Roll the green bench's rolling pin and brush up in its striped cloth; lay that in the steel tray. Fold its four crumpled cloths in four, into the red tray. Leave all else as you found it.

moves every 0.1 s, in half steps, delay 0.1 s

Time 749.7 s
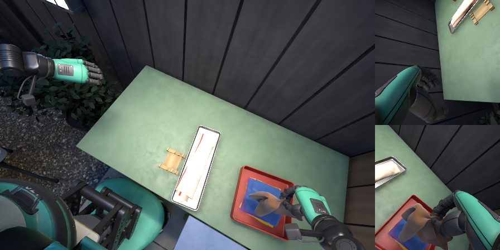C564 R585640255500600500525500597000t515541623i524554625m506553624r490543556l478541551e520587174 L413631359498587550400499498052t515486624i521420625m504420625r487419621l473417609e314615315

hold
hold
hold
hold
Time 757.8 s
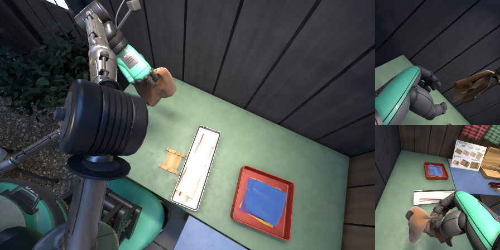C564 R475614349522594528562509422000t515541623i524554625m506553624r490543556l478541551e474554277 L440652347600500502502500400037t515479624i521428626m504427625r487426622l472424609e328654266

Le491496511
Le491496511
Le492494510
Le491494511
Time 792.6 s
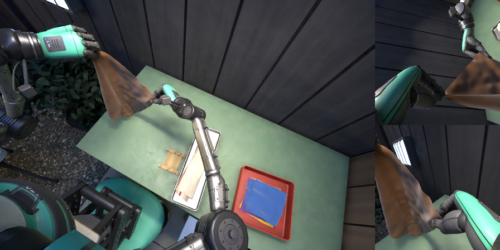C564 R473642348427568511499483599000t514541625i520551626m503547626r488547622l473549610e524612236 L432598359521570568404528500000t512457624i523453624m504449626r487453622l472452609e357639316

R515478490508506476500 L493518512509510506500
R516476492508510476500 L493518512509510506500
R515476490506512477500 L494518509509510506500
R515476490506512477500 L494518509509510506500
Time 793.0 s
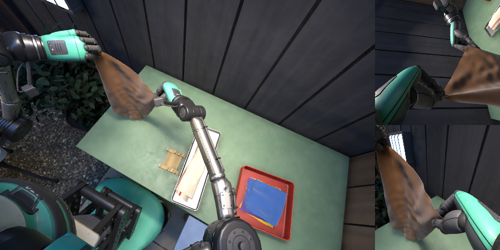C564 R477638346441579518501478598000t514541625i520551626m503547626r488547622l473549610e527604233 L431602361523567571403524509000t512457624i523453624m504449626r487453622l472452609e352641314

R515476490505512475500 L495518511510510508500
R513476491505512475500 L495520511510508508500
R512476492506512477500 L497522509509508506500
R512476492506512477500 L500520510509510506500
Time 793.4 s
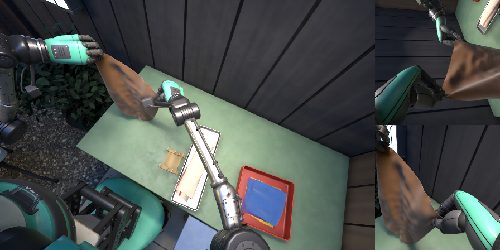C564 R480634345455586525505475597000t514541625i520551626m503547626r488547622l473549610e529598229 L430605363524563573403519516000t512457624i523453624m504449627r487453622l472452609e348642312

R510476493504512478500 L501520509507510507500
R508474494504514478500 L503520508508510509500
R508474494504514478500 L503522508509510506500
R508472494503516476500 L503524508509510506500
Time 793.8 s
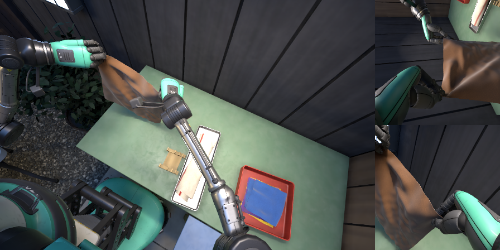C564 R483629343474591532510469595000t514541625i520551626m504547626r488547622l473549610e530595227 L431610366526560576404512524000t512457624i523453624m504449627r487453622l472452609e345642311

R508474494501516477500 L503524508509508506500
R505474494501516477500 L503524508510508508500
R505474494503514479500 L503524508510510508500
R505474497504512481500 L503522508509510506500
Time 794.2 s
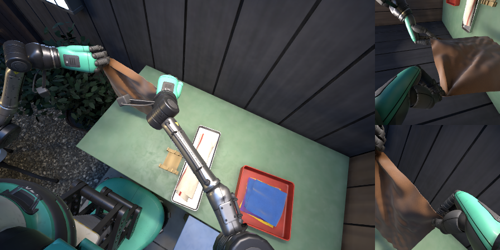C564 R485624342491593535515467593000t514541625i520551626m504547626r488547622l473549610e530593229 L431614367528556578405506530000t511457624i523454624m504449627r487453622l472452609e342643309

R503478498502512482500e497484517 L502518506508508504500
R501482497500510486500 L501514504505506504500
R501488497500506490500 L501510502504504502500
R502494499 L501506502
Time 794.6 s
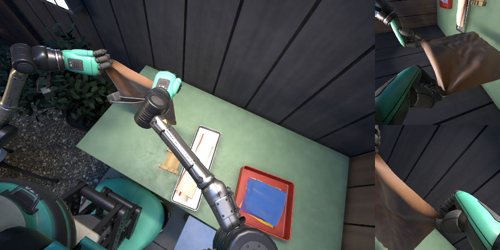C564 R487619342506593537519463591000t514541625i520551626m504547625r488547622l473549610e529591231 L432618369531553579407500536000t511456624i523454624m504449627r487453622l472452609e340643308

hold
R500498500500502500500
hold
R499500498500500500500
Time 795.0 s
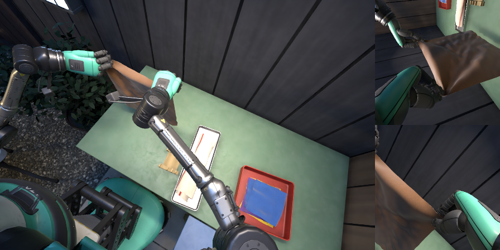C564 R487619342508593537519462591000t514541625i520551626m504547625r488547622l473549610e529590232 L432619369531553579407500537000t511456624i523454624m504449627r487453622l472452609e340643308

R500500500
hold
hold
hold
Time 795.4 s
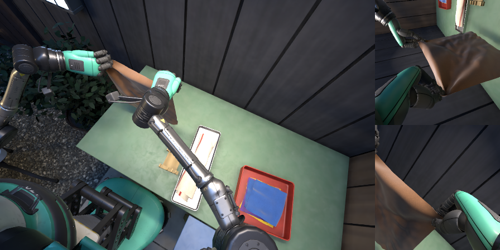C564 R487619342508593537519462591000t514541625i520551626m504547625r488547622l473549610e529590232 L432619369531553579407500537000t511456624i523454624m504449627r487453622l472452609e340643308

hold
hold
hold
hold
hold
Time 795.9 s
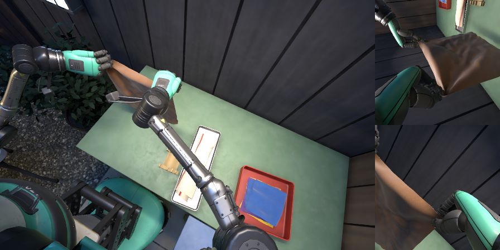C564 R487619342508593537519462591000t514541625i520551626m504547625r488547622l473549610e529590232 L432619369531553579407500537000t511456624i523454624m504449627r487453622l472452609e340643308

hold
hold
hold
R503500508498500501500 L503500508
R506500515496500501500 L506500515
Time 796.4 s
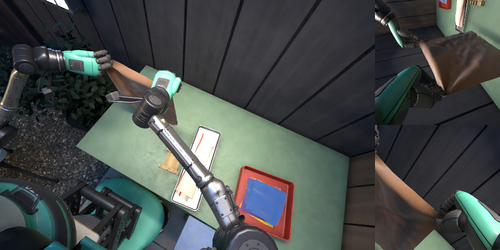C564 R487619342508593537519462591000t514541625i520551626m504547625r488547622l473549610e529590232 L432619369531553579407500537000t511456624i523454624m504449627r487453622l472452609e340643308

R509500528493500500500 L509502528503500501500
R511504538491500501500 L512504535504500499500
R514510546489500502500 L513508544
R514514549489500502500 L513516547503502498500
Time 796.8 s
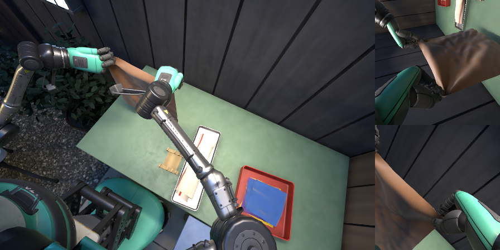C564 R489619347507594532519467592000t514541625i520551626m504547625r488547622l473549610e528590237 L434619374531552580407500537000t511456624i523454624m504449627r487453622l472452609e342642310

R510524539491500501500 L510524539502502499500
R504532524494500502500 L506534523500500500500
R495538496496500501500 L494538495498500501500
R485540471e508508483 L485540471497500502500
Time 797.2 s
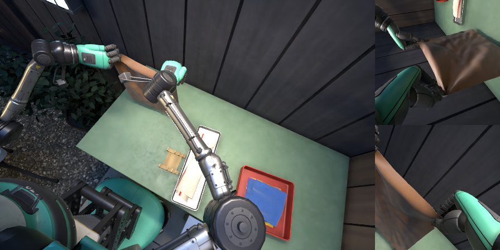C564 R491624355505596526520474594000t514541625i520551626m504547626r488547622l473549610e525591244 L436624382532551580407500537000t511456624i523454624m504449627r487453622l472452609e344642311

R479538459 L480536460494500502500
R481536457 L480534460494500502500
R480536460 L480534460494500502500
R481536462500500500500 L480534463
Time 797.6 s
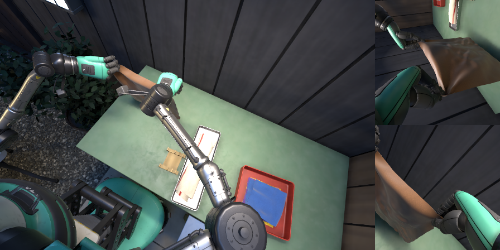C564 R487632348506597525520474595000t514541625i520551626m504547626r488547622l473549610e527594240 L432632375531554578407500537000t511456624i523454624m504449627r487453622l472452609e339645304

R481534462 L481534462497500502500
R480534460 L480532460495500503500
R480534460 L480534460
R481536462 L480536463496500501500
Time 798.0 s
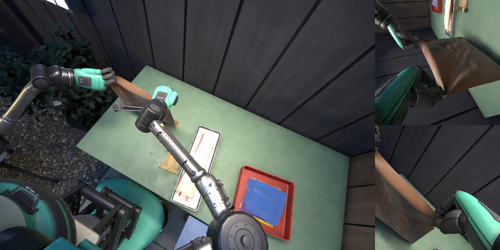C564 R483640340506597526520474595000t514541625i520551626m504547626r488547622l473549610e528597235 L428640367531557576407500537000t511456624i523454624m504449627r487453622l472452609e333648297

R481538462 L483536464496500501500
R481536462 L483536464495500503500
R483536464e502510484 L483536464
R483538464e502510484 L481536465497500502500
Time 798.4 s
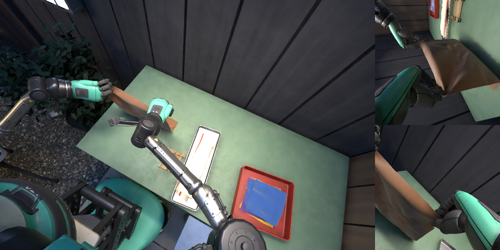C564 R479647332505597525520474595000t514541625i520551626m504547626r488547622l473549610e528601231 L424647359530559575407500537000t511457624i523454624m504449627r487453622l472452609e327649288

R483538464e502514484 L481538465496500501500
R480538463e500518486 L481538465494500502500
R481538465e500518486 L484538465
R484538465e498516487 L485536467497500502500
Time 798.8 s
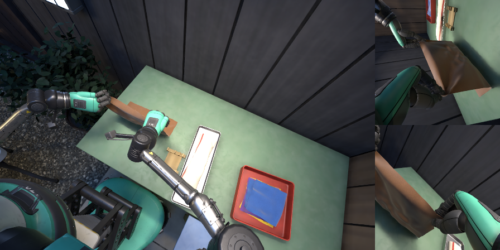C564 R476655325506597525520474595000t514541625i520551626m504547626r488547622l473549610e528603228 L420656352529562573407500537000t511457624i523454624m504449627r487453622l472452609e322649280

R486536468 L486536468497498502500
R486530473 L486530473497498502500e481492472
R488524479 L488524479
R493516486 L493516486
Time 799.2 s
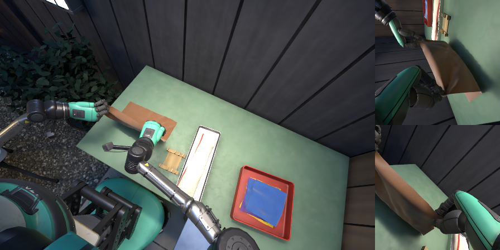C564 R473662319506597525520474595000t514541625i520551626m504547626r488547622l473549610e528607226 L418662346528563572407500537000t511457624i523454624m504449627r487453622l472452609e318647272

R497510492 L496508493497500499500
L499502498
hold
hold
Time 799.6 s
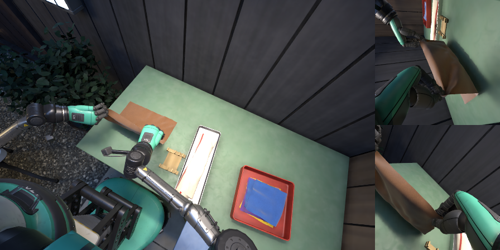C564 R471665316506597525520474595000t514541625i520551626m504547626r488547622l473549610e528608225 L416665343528565571407500537000t511457624i523454624m504449627r487453622l472452609e316647270

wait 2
R503498508498500501500 L504500507
R507500514494500502500 L509500513498500501500
R512502525489500502500 L514502524497500502500
R517504532487500502500 L517504529494498502500
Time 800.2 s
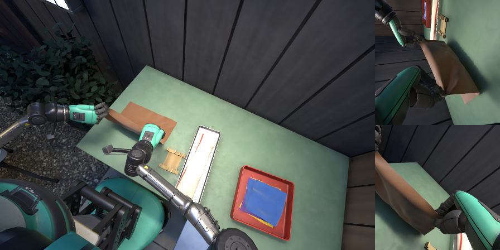C564 R472665317505597523520476595000t514541625i520551626m504547626r488547622l473549610e528608226 L417665345528565571407500537000t511457624i523454624m504449627r487453622l472452609e317647272

R521506539485500503500 L522508536492496503500
R524508542483500504500t503523490 L523510538491496504500
R524512542481500503500e493486539 L524512539489496505500
R523514540481500503500e491486540 L524516539486496505500
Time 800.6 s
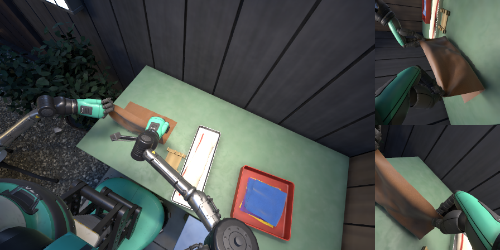C564 R476667324503599513520487597000t514542625i520552626m503547626r488547622l473549610e527606232 L421667352525569568406499535000t511457624i523454624m504449627r487453622l472452609e324650279

R523520540482500505500e488492539 L523520540483496504500
R521528539482500505500 L522524536482496505500
R520528537482500502500 L520526537482496505500
R519530535482500502500 L521528534482496505500
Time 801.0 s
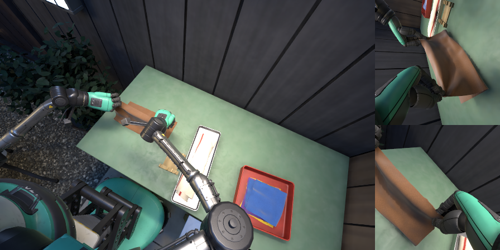C564 R481671332499600499520501598000t514542624i520552626m503547626r488547622l473549610e525605240 L426671360520577560405500532000t511457624i523454624m504449627r487453622l472452609e333652288

R520532533483500504500 L518530534482494505500
R519534531483500504500 L516532530481494503500
R517536529482500502500 L516534530479494502500
R516538528482500502500 L515536529479494502500
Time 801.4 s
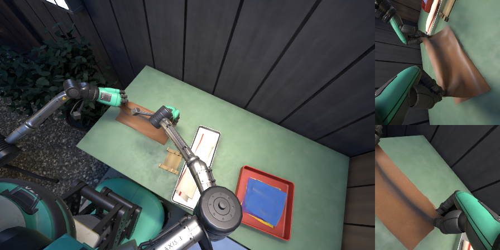C564 R485678339497599486520514597000t514542624i520552626m503548626r488547622l473549610e521606248 L430678366515586550404501528000t511457624i523454624m504449627r487453622l472452609e342652295

R514538524483500504500 L514536527479492502500
R511534524485500503500 L511534524479492502500
R510530522487500502500 L509530520479494502500
R510528518487500502500 L508526519481494503500
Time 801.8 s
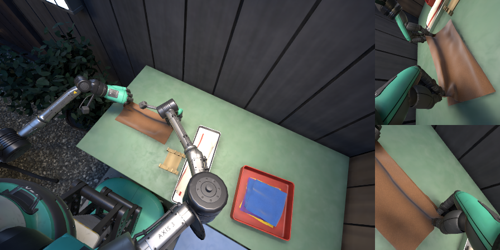C564 R488686344494596474519527594000t514543624i520552626m503548626r488547622l473549610e514609256 L432686372512592537403503523000t511457624i523454624m504449627r487453622l472452609e350650300

R509526513489500502500 L507524517481494503500
R506522513491500501500 L506520513483496504500
R504516509493500500500 L504514509488496503500
R502510506496500501500 L502508506492498503500
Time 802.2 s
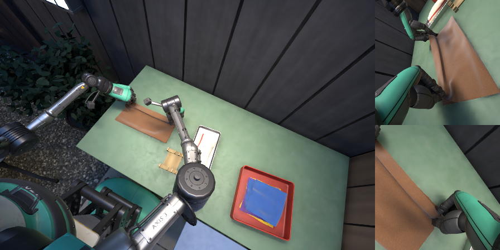C564 R490691347492594466519535592000t514543624i520552626m503548626r488547622l473549610e508612262 L434691375508597524402504519000t511457624i523454624m504449627r487453622l472452609e356648305

L501504502496498501500
hold
hold
hold
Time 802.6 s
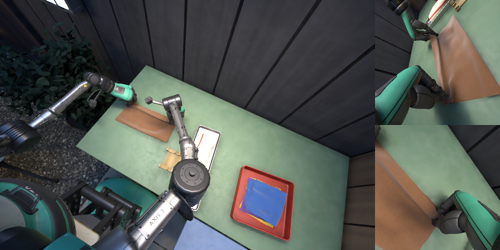C564 R490693348492593464519537591000t514543624i520552626m503548626r488547622l473549610e506612264 L434693375507598520402503517000t511457624i523454624m503449627r487453622l472452609e358647306

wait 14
Rt503520491i500485494m501494496 L498500501t506480492i497509496m501509496l500499500
R501500502t502510495i500493497m501501498r499506500l499505500 L495500503t505490496i499501499m501502497r500494500l500495500
Rt501495499i500505499m501509499r499512500l499511500 Lt504505499i500489501m500492498r500488500l499488501
R501498502t500487500i499511500m500515500r500515501l498515500 L495498503t504514501i500483502m500486500r500485501l500486500
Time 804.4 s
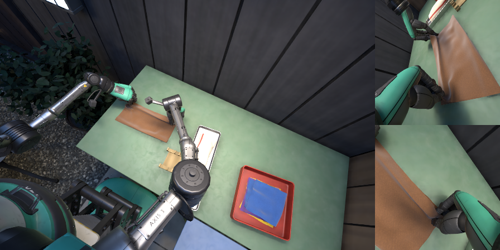C564 R490693348492593464519537591000t515543624i523552626m503548626r488547622l473549610e506612264 L434693375507598520402503517000t511457624i521454624m503449627r487453622l472451609e358647306

R501498502t500485501i499515500m500516500r501509500l500512500 L495498503t505516501i500483501m500488499r500491500
Ri499509499m500510500r501507500l501507500 L495498503i499487499m500493499r500493500l501494499
R500500500t500496500i499503499m500503500r500504499l501504500 L497500502t501504500i499496499m500499499l501495500
R500500500i500499500
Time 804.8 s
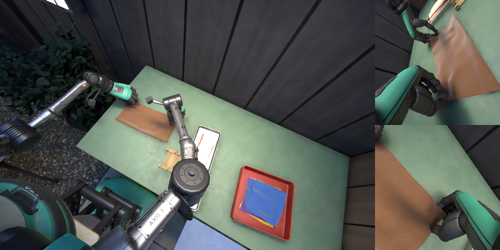C564 R490693348492593464519537591019t515531624i521565626m504564625r488562622l472565610e506612264 L433693376507598520402504517019t515470624i522437626m504435626r487438622l472437609e357647307

Lt500499500l500498500
hold
hold
R508496512 L490498507
R516492520 L483494514
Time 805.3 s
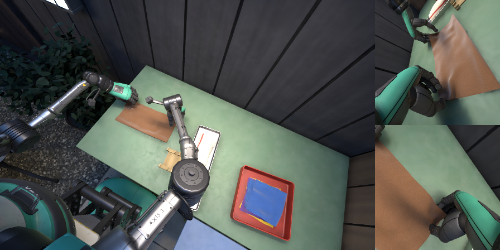C564 R490693348492593464519537591021t515529624i521565626m504565625r488565621l472568610e506612264 L433693376507598520402504517021t516471624i521435625m504435625r487435622l472433609e357647307

R517488525 L481492515
R513486520 L483490511
R510480515 L487484506
R510474510e501482509 L491476504
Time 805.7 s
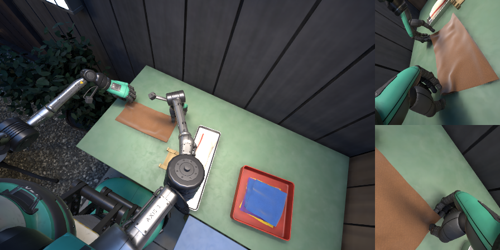C564 R493691353492593464519537591021t515529624i521565626m504565625r488565621l472568610e503612267 L429691379507598520402504517021t516471624i521435625m504435625r487435622l472433609e356646308

R506468508 L493468504
R503468505 L495466503
R502476503 L497476502
hold
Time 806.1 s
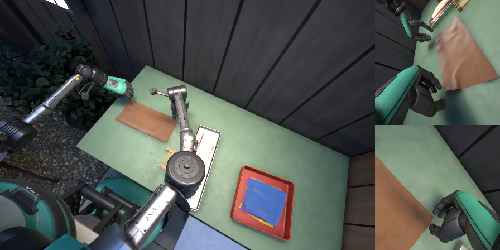C564 R495685354492593464519537591021t515529624i521565626m504565625r488565621l472568610e503608268 L428686380507598520402504517021t516471624i521435625m504435625r487435622l472433609e354645309

hold
hold
R496496498502496499500t500494501i500506500m500506501r500506500l500506500 L499494496t499506500i500494500m500494500r500494500l500494500
R491490494503490501500t500488501i500512500m500512501r500511500l500512500 L500486493503500501500t499512500i500489500m500488500r500490500l500488500
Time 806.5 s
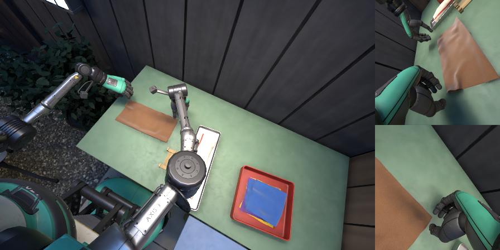C564 R495684355492593464519537591022t515529624i521565626m504565625r488566621l472568610e504608268 L427685380507598520402504517022t516471624i521435625m504435625r487435622l472433609e354645309

R486482490506484501500t500484500i500516499m500514500r500512501l500515500 L497478488504498499500t500514500i500486500m500486500r500490500l500486500
R481478486508478502500t500485500i500515500m500515500r500513500l501511500 L494472485507498500500r500490500
R477474484511474502500i500509500r500511500l501506500 L492464481507498500500
R473472485513470501500l501504500 L492460481507496500500t500502500
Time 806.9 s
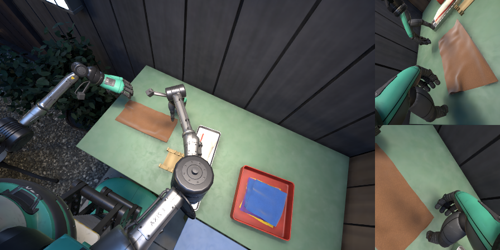C564 R492681353496594467509534594053t515513624i521582625m504580626r487579622l472583610e508607265 L427681378507597523401503516049t515485624i521421625m504421625r487423622l472419609e351646308

R470474484513468501500l500503500 L491456480507496500500
R470478484511468502500 L491456480507496500500
R471482486511468502500 L490454478507496500500
R472486487511468502500l499502499 L490454478507496500500
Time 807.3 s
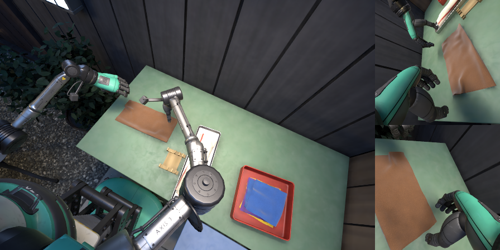C564 R486675350503597476485524596062t515508625i521585626m504585626r487586622l473588610e513606259 L425671374506595530401502513052t515487624i521420625m504420625r487420622l472418609e346647306

R472492487511468502500e513496484 L490452478507496500500
R471496489509468503500 L491452480507496500500
R472498490508468504500 L490450478508496502500
R470500491507468507500l500502499 L487450477508494502500
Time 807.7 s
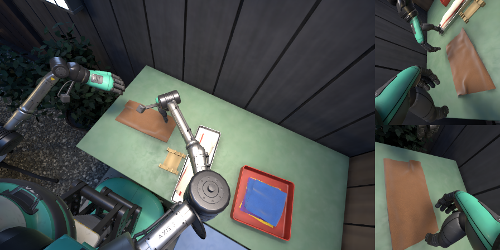C564 R480674348506599485463516591062t515508625i521585626m504585626r487586622l473586610e516606256 L423661369505593535401502510052t515487624i521420625m504420625r487420622l472418609e342647304

R471498493507466507500 L485448478508492502500
R471500493506466505500 L485446481507492500500
R469500494506468505500l499504499 L484446480507494500500
R469500494507468507500l499504499 L483446478508494502500
